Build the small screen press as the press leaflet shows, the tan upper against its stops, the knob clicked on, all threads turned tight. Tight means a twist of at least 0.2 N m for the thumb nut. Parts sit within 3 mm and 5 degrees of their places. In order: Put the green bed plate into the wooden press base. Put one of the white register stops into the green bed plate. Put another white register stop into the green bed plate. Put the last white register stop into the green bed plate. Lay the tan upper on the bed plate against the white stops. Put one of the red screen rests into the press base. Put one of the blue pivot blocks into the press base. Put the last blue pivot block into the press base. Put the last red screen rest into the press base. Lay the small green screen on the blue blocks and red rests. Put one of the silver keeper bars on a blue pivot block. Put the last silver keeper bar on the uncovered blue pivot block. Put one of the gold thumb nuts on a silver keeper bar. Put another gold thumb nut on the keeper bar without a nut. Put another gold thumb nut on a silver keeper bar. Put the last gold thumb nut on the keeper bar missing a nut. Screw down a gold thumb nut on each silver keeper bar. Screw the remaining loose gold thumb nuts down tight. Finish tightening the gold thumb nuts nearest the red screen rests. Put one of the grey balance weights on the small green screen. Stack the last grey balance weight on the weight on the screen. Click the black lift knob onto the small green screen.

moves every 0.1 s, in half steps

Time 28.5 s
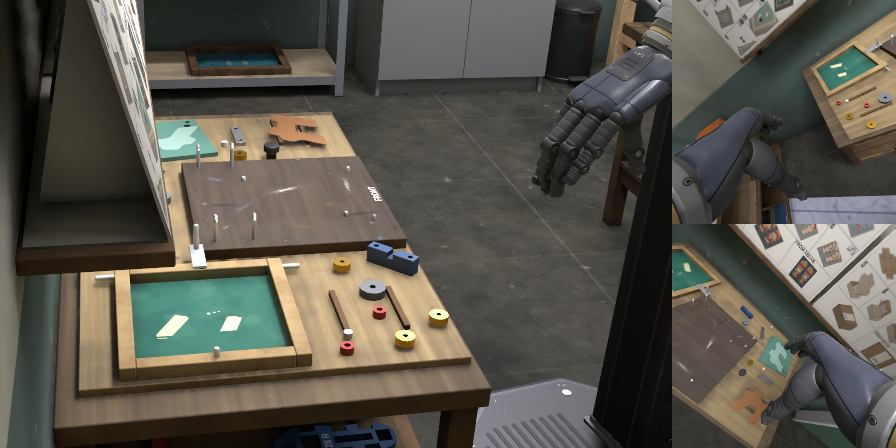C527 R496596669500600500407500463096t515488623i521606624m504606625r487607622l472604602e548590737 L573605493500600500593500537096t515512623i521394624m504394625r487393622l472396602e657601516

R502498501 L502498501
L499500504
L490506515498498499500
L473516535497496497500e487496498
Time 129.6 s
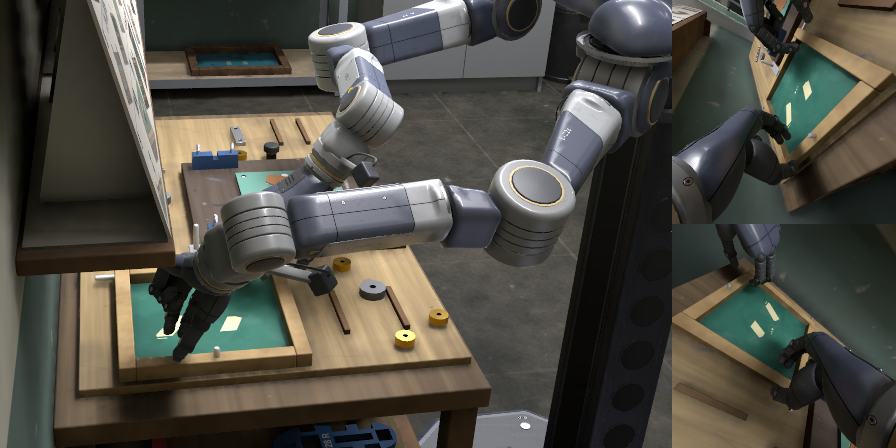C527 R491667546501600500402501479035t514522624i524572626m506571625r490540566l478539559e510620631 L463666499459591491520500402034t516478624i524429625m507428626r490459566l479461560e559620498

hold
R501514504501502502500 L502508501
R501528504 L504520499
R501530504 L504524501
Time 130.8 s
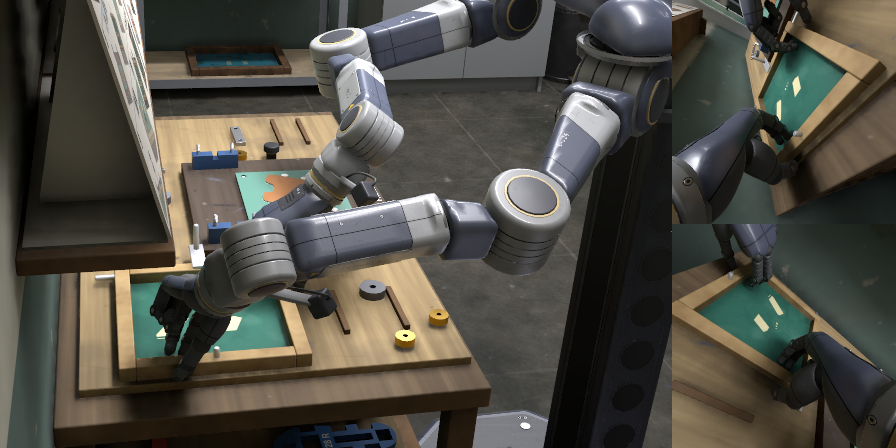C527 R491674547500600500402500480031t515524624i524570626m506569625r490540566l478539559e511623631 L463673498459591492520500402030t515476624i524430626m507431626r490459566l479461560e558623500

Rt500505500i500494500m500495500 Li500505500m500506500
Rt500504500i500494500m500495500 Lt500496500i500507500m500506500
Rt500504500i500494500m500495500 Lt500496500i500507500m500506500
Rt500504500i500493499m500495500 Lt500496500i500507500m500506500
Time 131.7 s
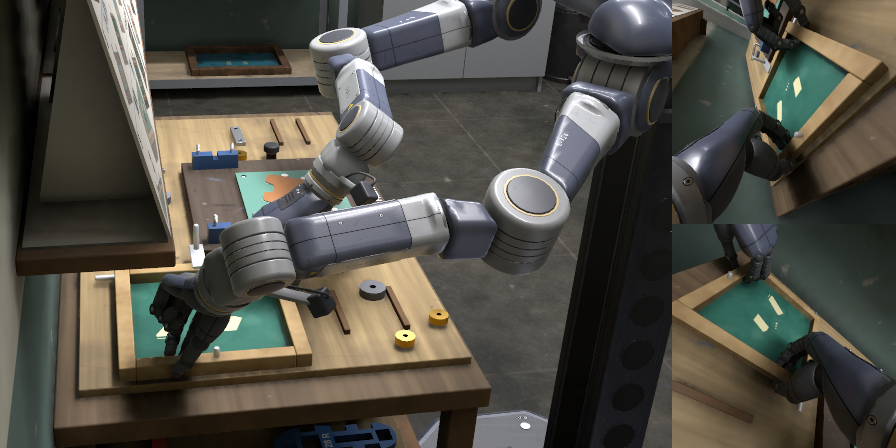C527 R491674547500600500402500480015t515532624i524562626m507562625r490540565l479539558e511623631 L463673499458591492520500402016t515470625i524439626m506439625r490459566l479461559e558623500

Rr500500497 Lt503472489i497514495m499514494l501500497
R502496501t503525490i497484494m499486494r500500497l500500498 L504498501r500500497
R502480501r500500497l500500498 L502482501r500500497l501499497
R502460501r500500497l500500498 L502462501t503477491i498512495m500513494
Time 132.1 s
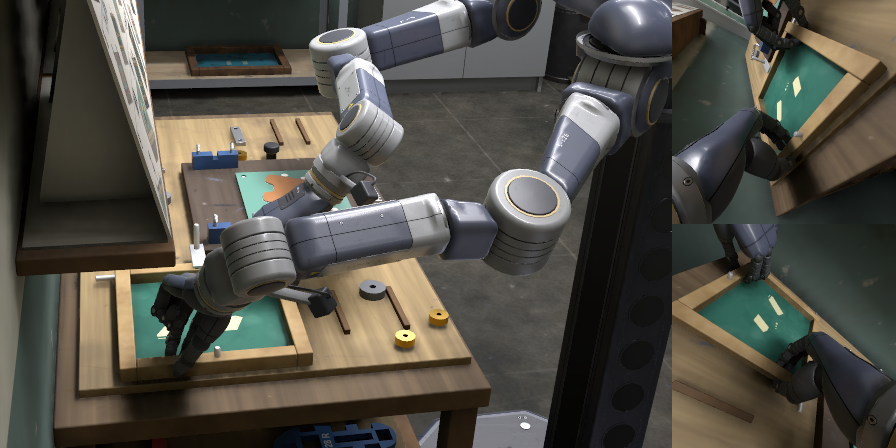C527 R491673546500600500402500480014t515532624i524561626m506562625r490540561l479540555e511622631 L463672498459591492520500402014t515469624i523440626m506440626r490459562l479461556e559623500

R503444503501500504500 L502440501502500506500t502480493i499511496m500511495r500500497l500500498e505474490
R504434505503500510500r500501497l500501498 L503430503503500510500t503477492i498512495m499513494l500500498
R503434503503500512500e499464488 L503430503503500510500t502480493i498511496m499512495r500499497l500500498
R503442503503500510500e499466490 L503438503503500510500t503477492i498512496m499513494l500499498
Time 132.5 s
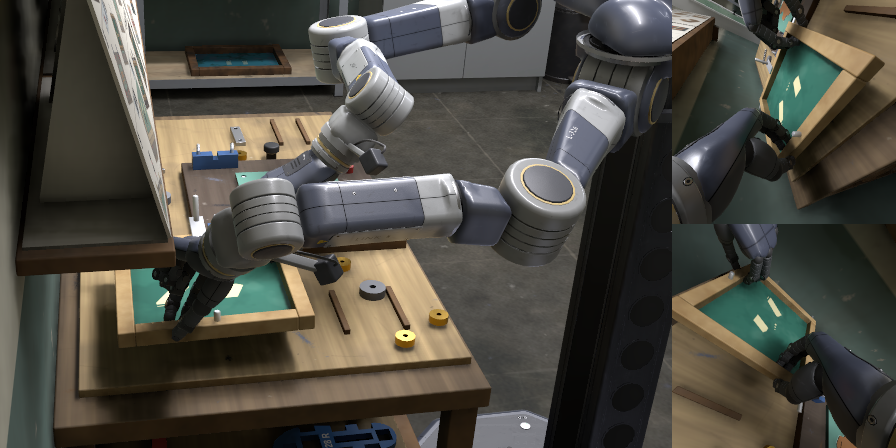C527 R491660547494600502402495480014t515533624i524562626m506562626r490541558l478541553e510616630 L463659498454589493520503402014t515469624i524440625m506440626r491459559l479460553e562618497

R503458503502500506500r500501498l500501498e500472492 L503454503502500508500t503475490i498513495m499514493r499499498
R503472503501502504500e501484496 L503470503t502481494i498510497m499511495r499499498l500499499
R501486502 L501484504501500502500l500499499
R501494502501500502500r499502499 Lt502480493i498511496r500499499
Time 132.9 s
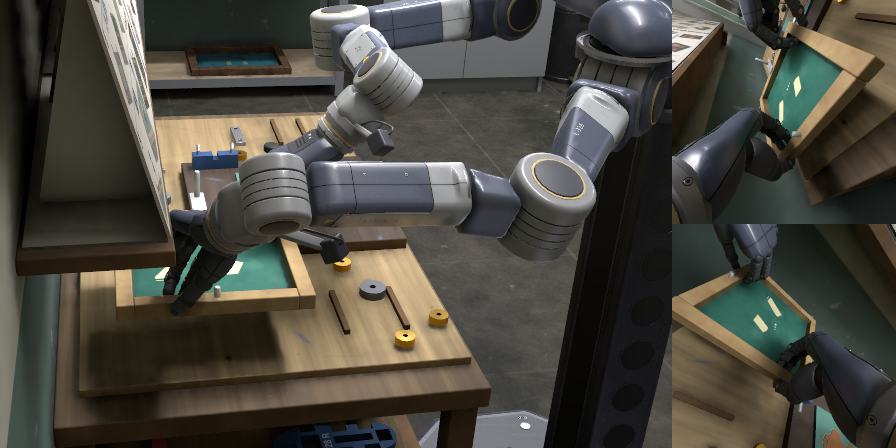C527 R491653547492600503402492480014t515533624i523561626m506562626r490542556l478542551e510612628 L463652499451587494520504402014t515469624i524440626m506439626r490458556l478459551e563616495

Lt503477492i498512495m500513494r500499499
Lt502481494i498510496m500511495
hold
Li498510497
B500499500
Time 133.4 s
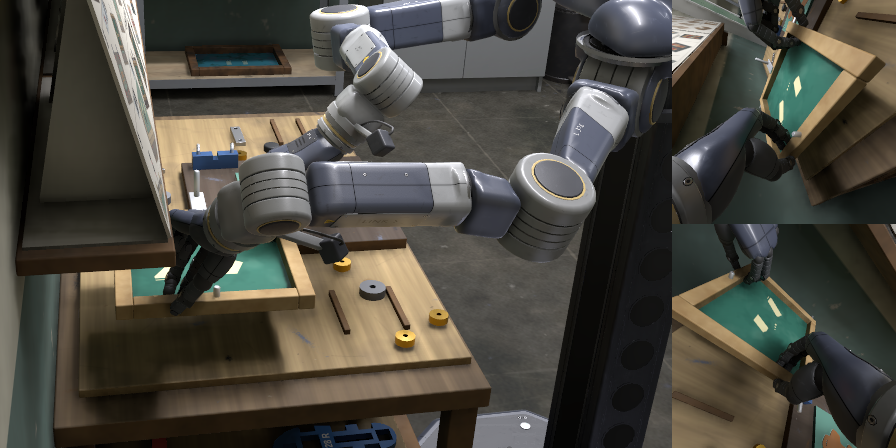C527 R491653547491600503402492480014t515533624i523561626m506562626r490543556l478542551e510612628 L463652499451587494520504402014t515469624i524440626m507440626r490457556l478458551e563616495

B500493500
B500481500
B500468500
L501492512 B499457499
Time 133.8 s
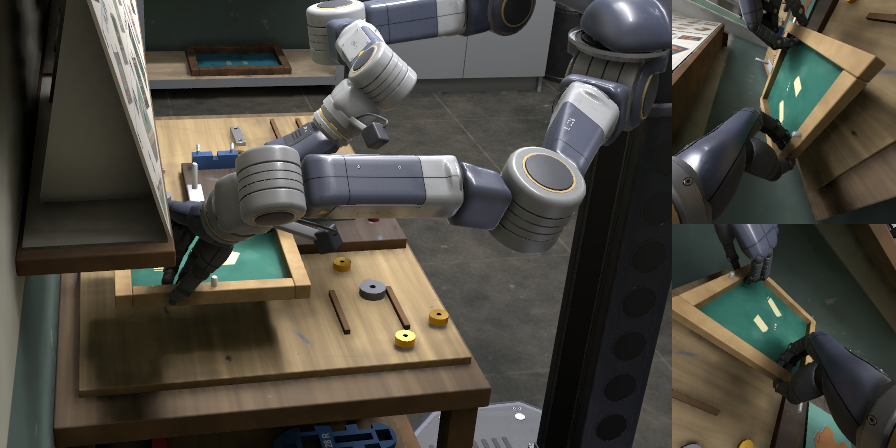C527 R489654556491600503402492480014t515533624i523561626m506562626r490543556l478542551e508612636 L461652508451587494520505402014t515469624i524440626m507440626r490457556l478458551e561616503

Lt503478493i498511496m499512495 B499448499
Lt503475491i498513495m499513494 B499442500
Lt504473490i497514495m498515493 B500439500
B500439500
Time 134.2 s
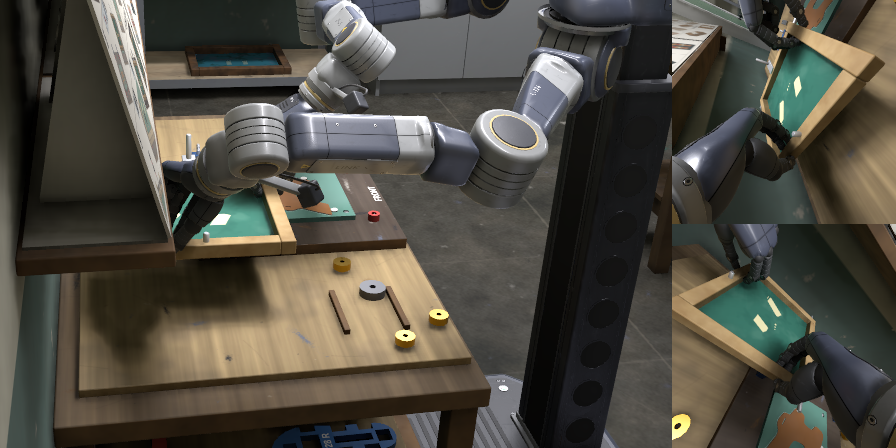C527 R484653582491600503402492480014t515533624i523561626m506562626r490543556l478542551e503612661 L456652534451587494520504402014t515469624i524440626m506440626r490457556l478458551e556616527

B499442500
B499449499
B500458499
B500469500
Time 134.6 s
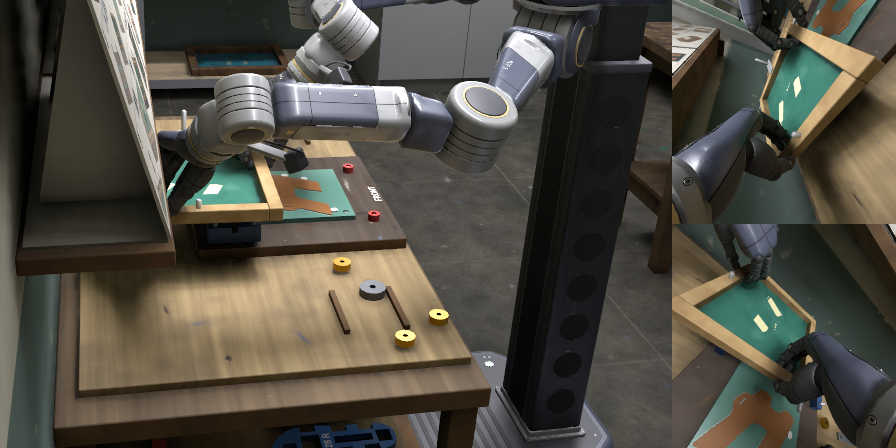C527 R479653604491600503402492480014t515533624i523561626m506562626r490543556l478542551e499612683 L451651556451587494519504402014t514469624i523440626m505440626r490457556l478458551e551616550

B500481500
Rt502524490m500485493
hold
hold
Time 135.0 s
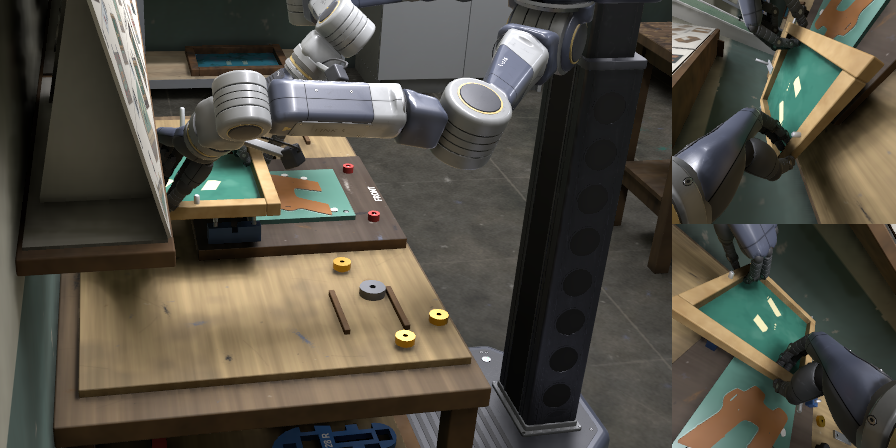C527 R478653605491600503402492480014t515532624i524561626m507562626r490543556l478542551e498612688 L451652558451587494519504402014t514469624i523440626m505440626r490457556l478458551e550616554

hold
hold
L502496508
Le493508504
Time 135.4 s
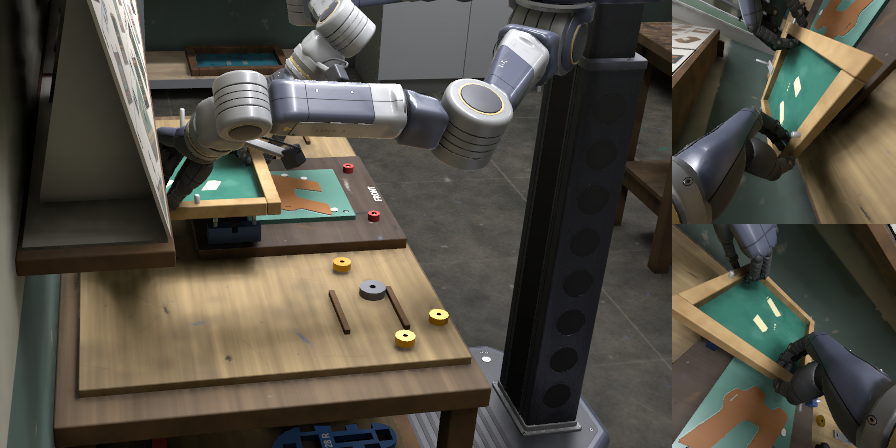C527 R478653606491600503402492481014t515532624i524561626m508562626r490543556l478542551e498612688 L451652558451587494519504402014t514469624i523440626m505440626r490457556l478458551e550616554

Le490520509
Le485528515
Le484530517
Lt503473490m501513494e482528518
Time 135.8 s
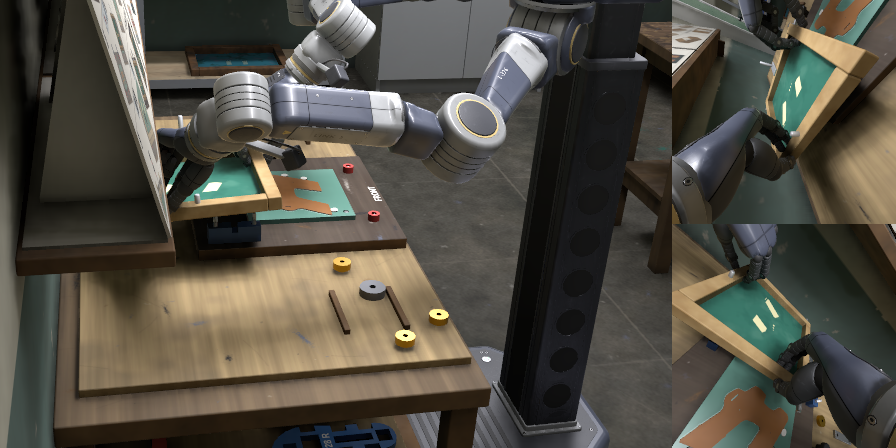C527 R479653606491600503402492481014t515533623i524561626m508562626r490543556l478542551e498612688 L451652558451587494519505402013t515469624i523440626m505442625r490457556l478458551e549622557

Le484524517
R502484501 L501484504
R502464501 L503464503
R502448501 L503448503t501473489m499511495
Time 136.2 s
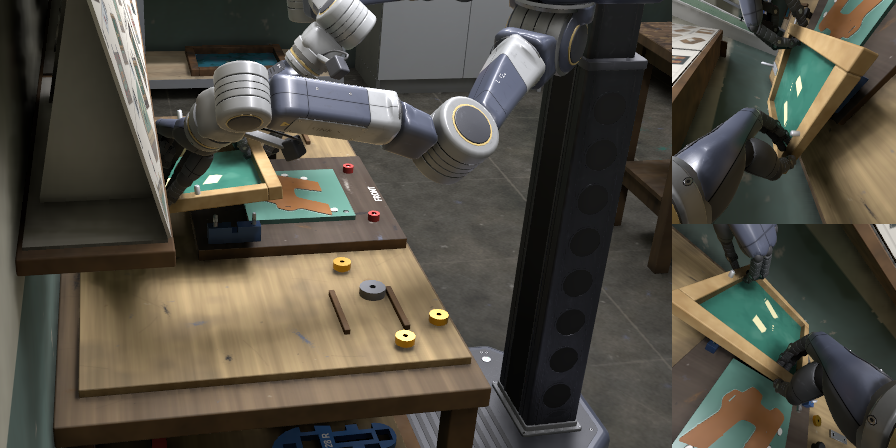C527 R479649606491600503402492481014t514533623i524561626m508562626r490543556l478542551e498610687 L451647558451587494520505402013t516469624i523440626m507442625r490457556l478458551e547624558

R503440503 L506440505
R503432510501494502500t503524491i498485495 L512432507500494500500
R504424515501486502500 L526424509500488500500
R507418523500482500500e489458526 L539420512500482500500
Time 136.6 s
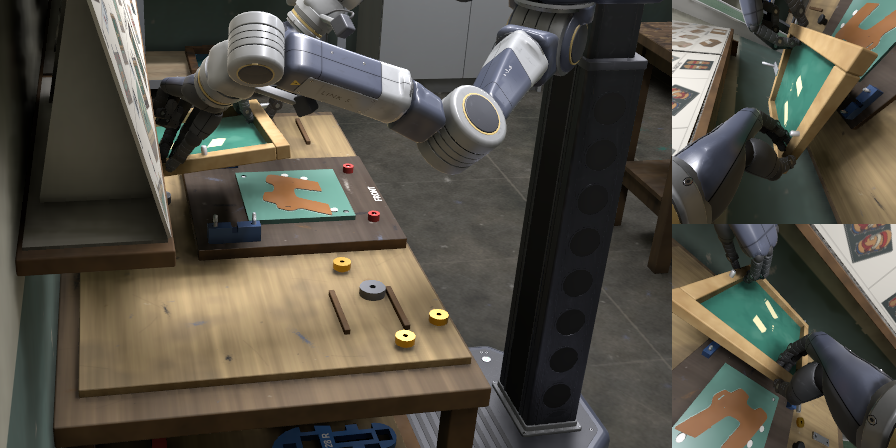C527 R479634608491600503404492474014t514532624i524561626m508562626r490543556l478542551e497604688 L454632558451587491526505404013t516469624i523440626m507442625r490457556l478458551e548619556

R508420529498478501500e485458540 L548420513500478500500
R506430536499470502500 L557430519499472498500
R506444542501464502500 L570448526499466498500t500473490
R505460546500460500500 L578464532500462500500
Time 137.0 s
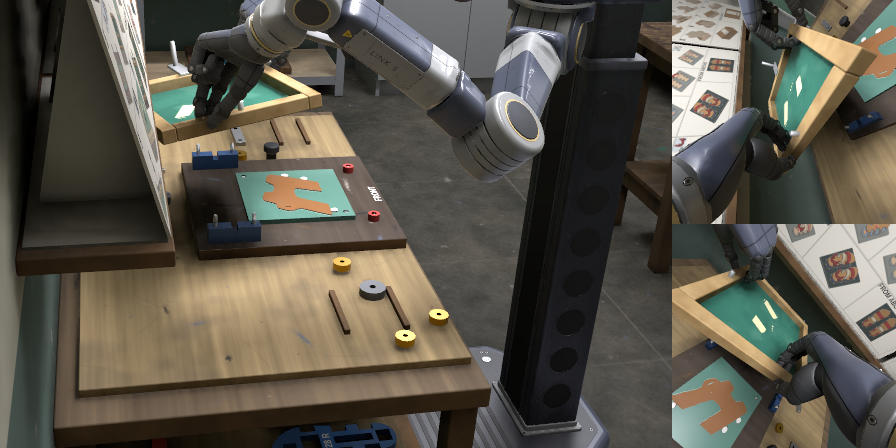C527 R480620616491600501412492453014t514532624i524561626m508562626r490543556l478542551e493598699 L468619562455587480548504412013t516469624i523440626m507442625r490457556l478458551e559619551

R503472547500456500500 L581474537500458500500
R501482546500454500500t504524491m498485492 L583482541502456499500
R498486542500454500500 L582488545502456499500
R497490538500456500500e496522564 L579492550500458500500e545492491
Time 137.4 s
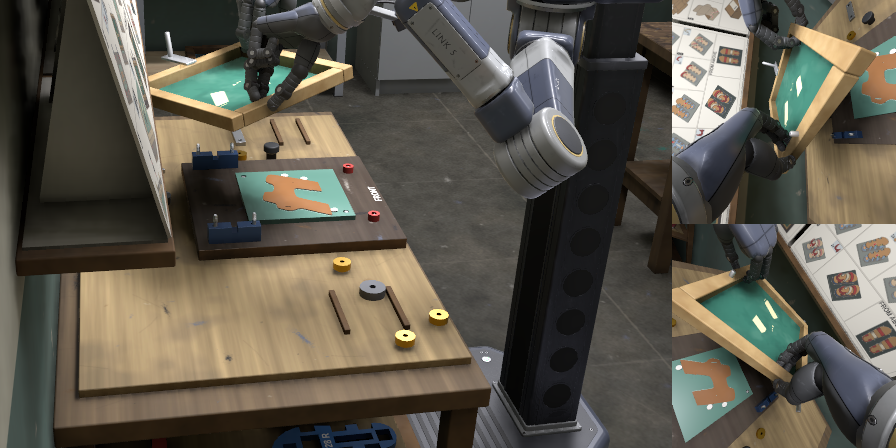C527 R480617625492600499433493426014t515532624i524561626m508562626r490543556l478542551e489601714 L486616570464587466574505433013t515469624i523440626m507442625r490457556l478458551e573622548

R496494537498456501500e496522557 L576496553499458498500e538480489
R495498533498454501500 L574498555501456498500e530460489
R494500531500454500500 L572500560502456499500e518448491
R493504527500456500500 L568506563502456499500
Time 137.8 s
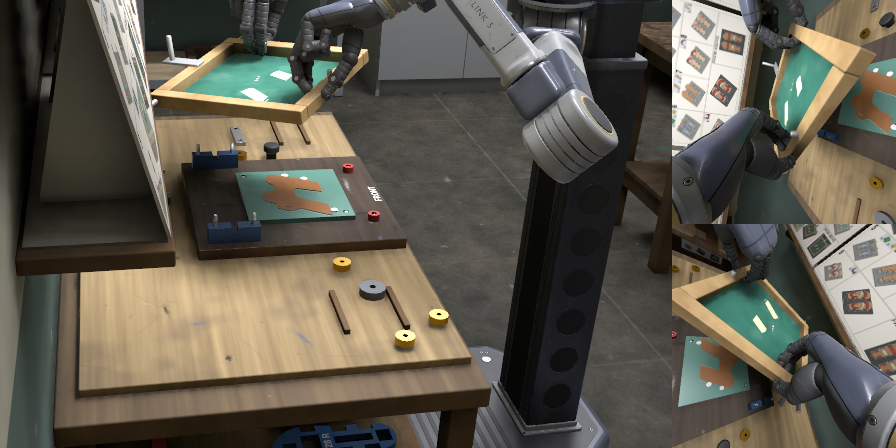C527 R478617632493600496461494408014t515532624i524561626m508562626r490543556l478542551e489606724 L502616581477587457592505461013t515469624i523440626m507442625r490457556l478458551e581615545

R492510521498456501500 L563510567501456498500e472432496
R490518517498456501500 L557518569501456498500e455412503
R492526515500456500500 L554528570499456498500e432406511
R495538512500460500500 L548540563499460498500e407432525
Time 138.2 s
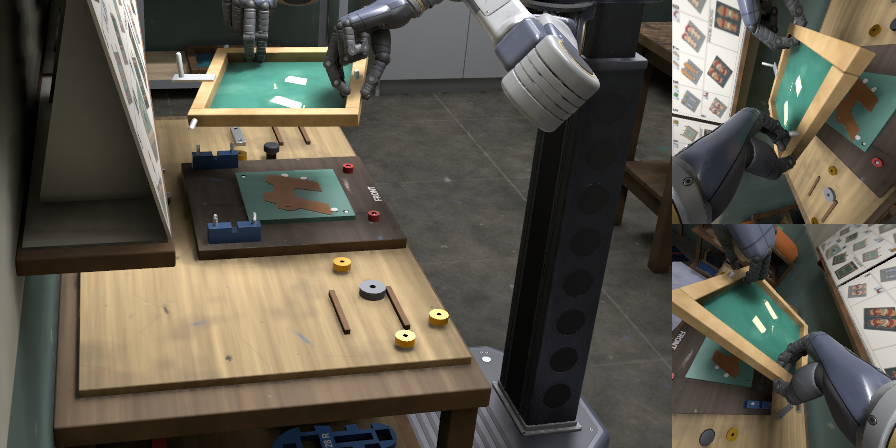C527 R476622635495600495493494400014t515532624i524561626m508562626r490543556l478542551e490613727 L515622595492587452600505493013t515469624i523440626m507442625r490457556l478458551e572599546

R496556507499466502500 L536556554500466500500e399464531
R497572505499476502500 L525570543500474500500e408488533
R499580504498484501500 L517578530499484498500e435492527
R501584504500488500500t505524491m498484492 L515584523501488498500t500473489m498510495e457480525
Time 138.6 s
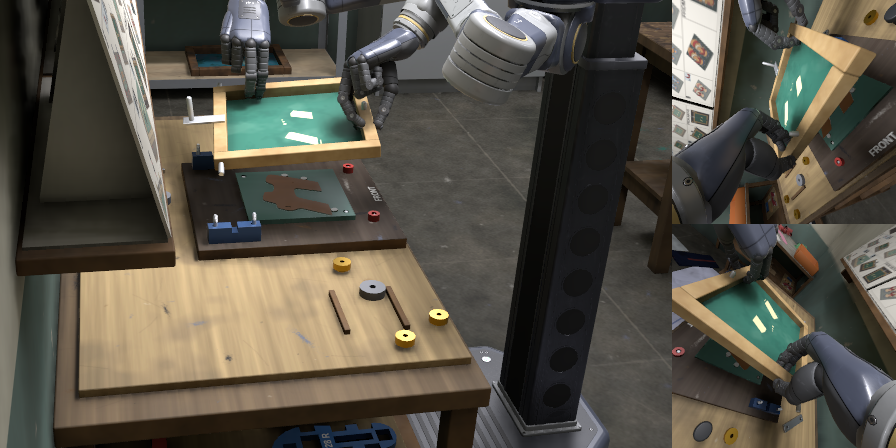C527 R475639636495600493510494401014t515532624i524561626m508562626r490543556l478542551e492624729 L520638603501587451599505510013t515469624i523440626m507442625r490457556l478458551e554594552

R502584501500490500500 L512586519502490499500e458462533
R501582502498490501500 L512582519500490500500e444458543
R501578502498490501500 L511576518500490500500e438470551
R501564502498492501500 L508562514500492500500e447486547
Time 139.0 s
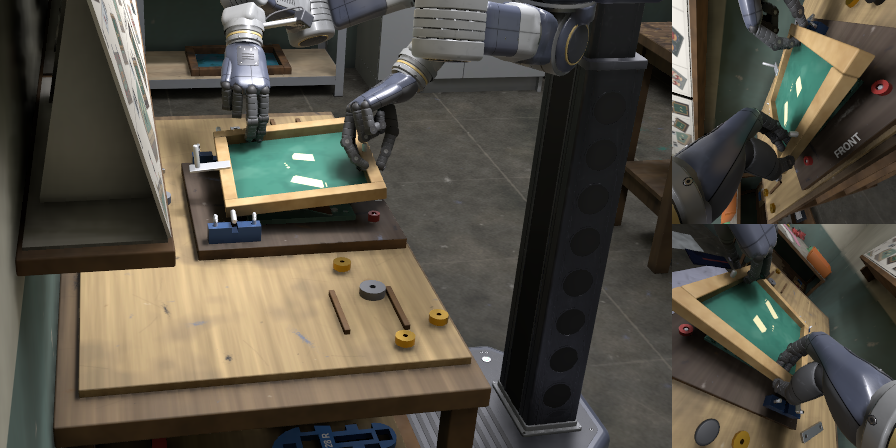C527 R475657635496600493518494402014t516532624i524561626m507561626r490543556l478542551e495634730 L522656607504587452598505517013t514468624i523440626m505441625r490457556l478458551e542586562

R501540502 L507542508500494500500e462496534
R502520501498498501500 L506524507e478500517
Le493500506
hold
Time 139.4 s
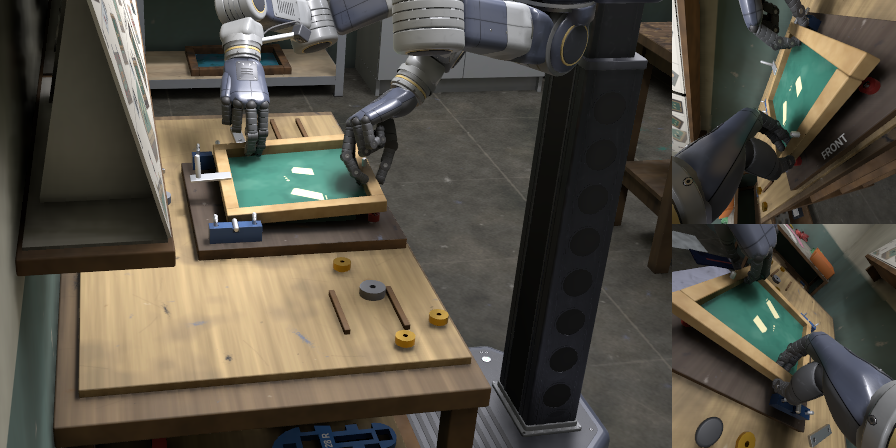C527 R475662636496600493520494402014t516532624i524561626m507561626r490543556l478542551e497638731 L523661607504587452598506519013t514468624i523440626m505441625r490457556l478458551e536586567

hold
hold
R502498501500500500500
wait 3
R502498499
R503498497
hold
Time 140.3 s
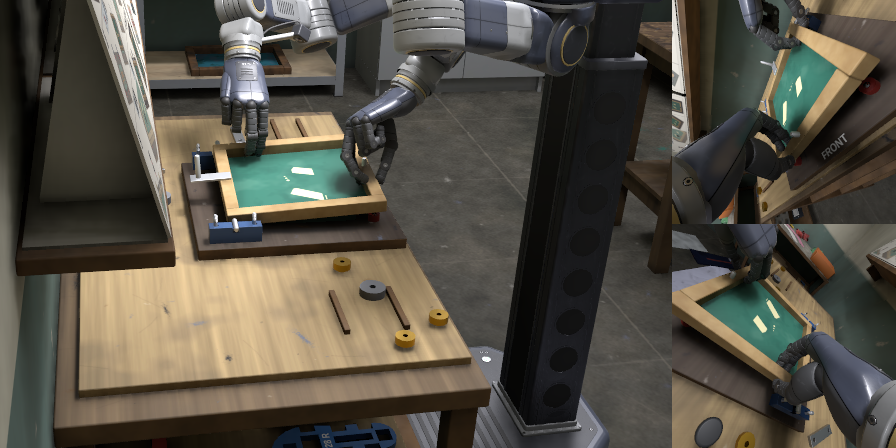C527 R475662635496600493520494402014t516531624i524561626m507561625r490543556l478542551e497638731 L522660608504587452598506519013t514468624i523440626m505441625r490457556l478458551e536586567

hold
R500504500491498505500 L502506506492498502500e472496531
R498510501484498509500 L500512508485496506500e446496564
R499514502485500506500 L500514508489498505500e457496554
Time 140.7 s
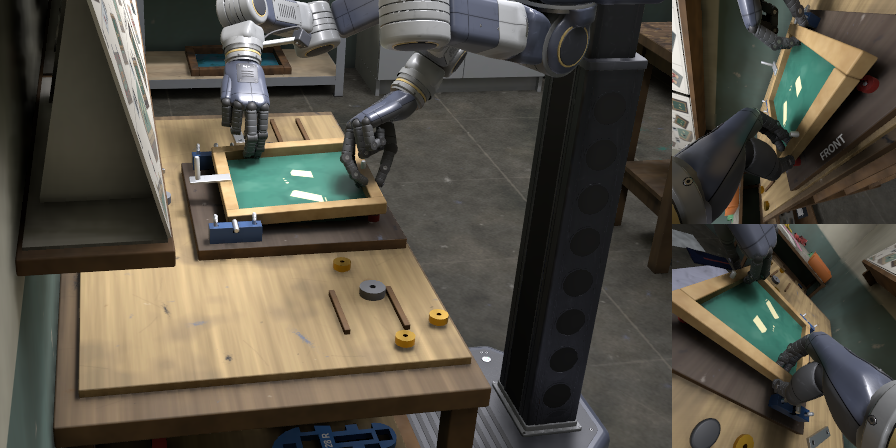C527 R474663635493599488521489403014t516531624i524560626m507561625r490543556l478542551e499641732 L522662608503585447598509520013t514468624i523440626m505441625r490457556l478458551e530585574

R501514502 L502514506e481494526
R504514499 L502514501e492494517
R504512499 L502514499e494494516
R504506499 Le496496509
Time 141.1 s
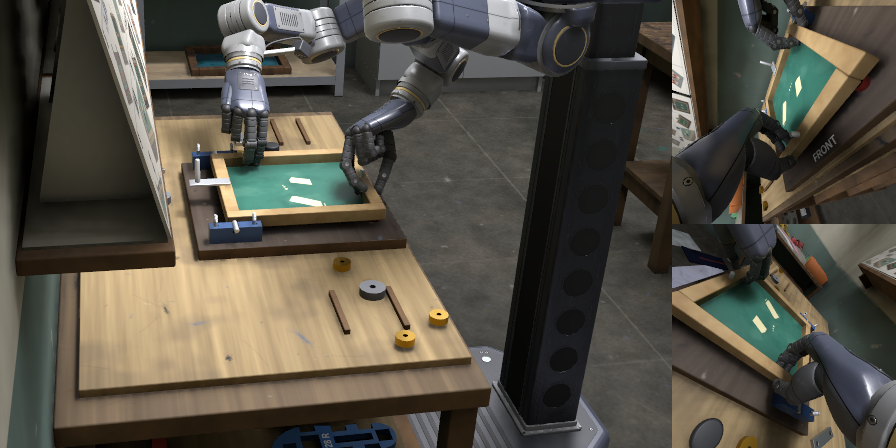C527 R474666635492599485521487403014t515531624i524560626m507561626r490543556l478542551e500643733 L522665608502584445597511520013t514468624i523440626m505441625r490457556l478458551e526584579

Li499515494m500510496
hold
hold
hold
hold
hold
hold
Lm500509497
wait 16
Lt502473489i497516494m500508498
Rt505525491i498487495
hold
L503502503502500499500
hold
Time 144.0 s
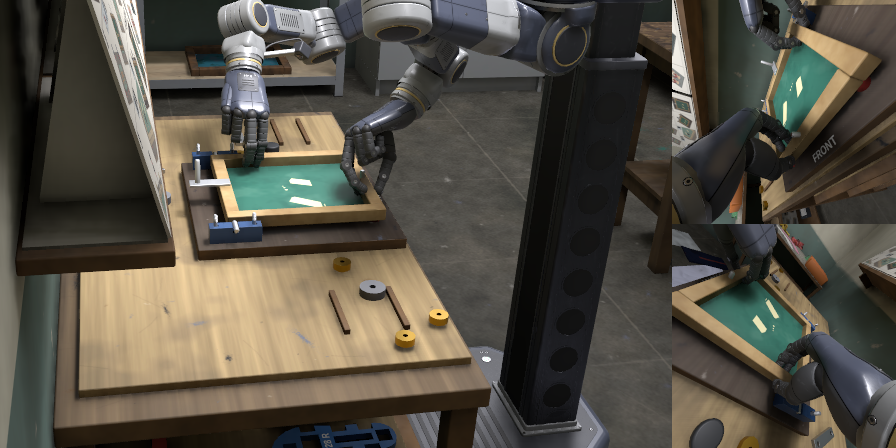C527 R474667635492599485521487403014t516531624i525560626m507561625r490543556l478542551e500643733 L522665608502584445597511520013t514469624i524440626m506442625r490457556l478458551e526584580

hold
hold
hold
hold
hold
hold
hold
hold
Lt502472489i496516493
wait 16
Lt503472489m501507498
hold
hold
hold
hold
hold
R502500501500498500500t504517495i498492497m498490495 Lt501481494i498511496m500504499
Rt501504499i500498499m499497499 Lt500495499i499503499m500501500
R502500499500500500500t500499500i500501500m500501500 Lt500501500i500499500m500499500
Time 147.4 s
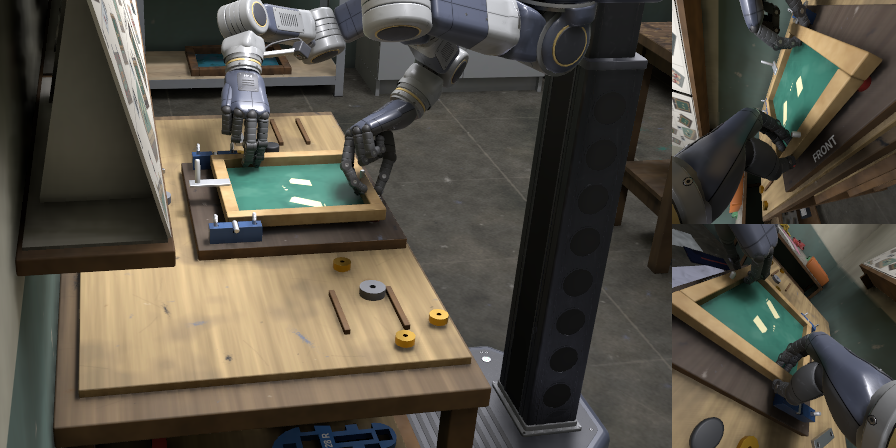C527 R474667635492599485522487403015t515531624i525561626m506561626r490543556l478542551e500643733 L522665608502583445597511520014t515470625i524440626m506442625r490457556l478458551e526584580

Rt500498500i500502500m501502500 Lt500502500i500498500m500497500
Rt500497500i500504500m501504500 Lt500503500i500497500m500496500
Rt500496500i500507500m500506500r500499501l500500501 Lt500505500i500495500m500492501r500500501l500500501
Rt500494500i500507500m500507500r500498504l500498504 Lt500506499i500493499m500489500r500500503l501502503
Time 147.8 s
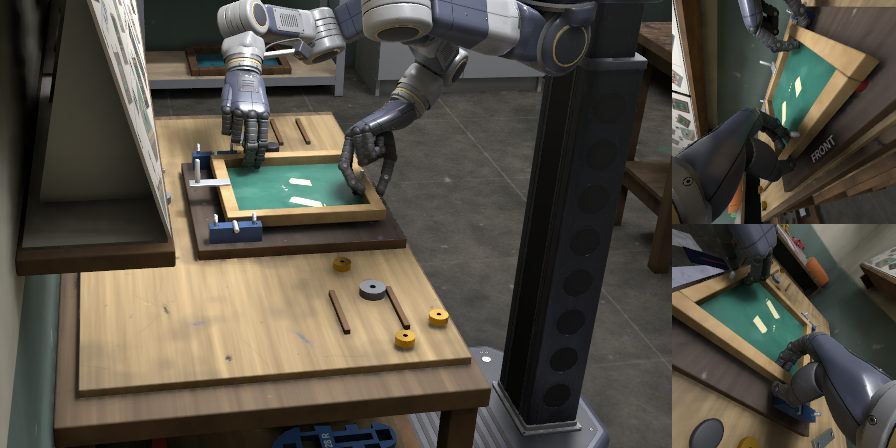C527 R474667635492599485522487403024t515527624i525565626m507565626r490543556l478542551e500643733 L522666608502584446597511520022t515473625i524436626m506437625r490457556l478458551e526585580

Rt500497500i499504500m499504500r500499503l500499503 Lt500503500r500503505l501502505
Rt500499500r500499506l501498505 Li500497500m500497500r500502506l500501503
Rt500501500l501500503 Lr500501503l500500502
Rr500500504l500500503 Lr500500502l500500502
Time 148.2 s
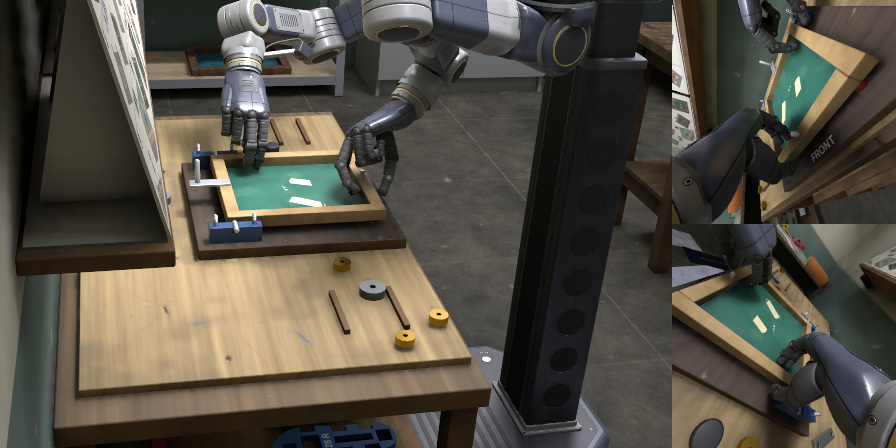C527 R474667635492599485522487403031t515524624i524569626m507569626r490541562l478539556e500643733 L522666608502584446597510520031t514476625i524430626m506430625r490460562l478460555e526585579

Rr500500502l500500502 Lm500501500r500500502
R502492501r500500502 L500494500l500500502
R502476501l501500501 L502478499r500500502l500500502
R502466501l501500501 L502466501r500500502
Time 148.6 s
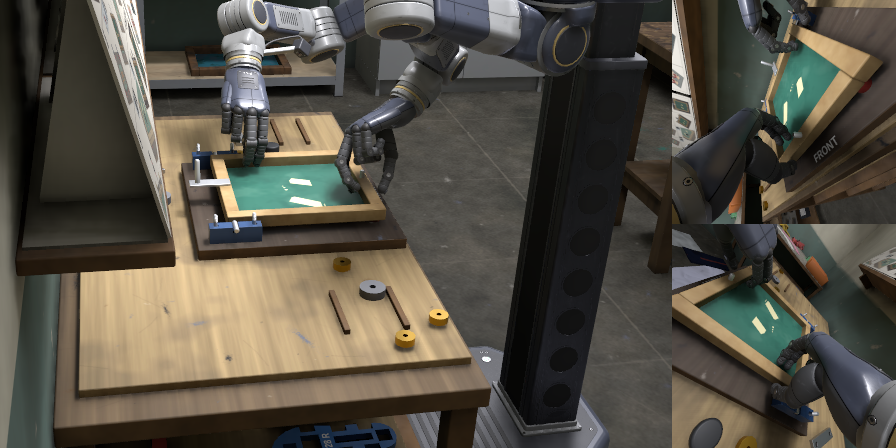C527 R474665635492599485522487403030t515524624i524569626m506569626r490541565l478540558e500642733 L522664608502584446597510520030t514476625i524430626m506431625r490460564l478460558e527583579

R502468501r500499501 L502468501r500500502
R502476501 L502478501e513476496
R502488499 L502488501l501501501
hold
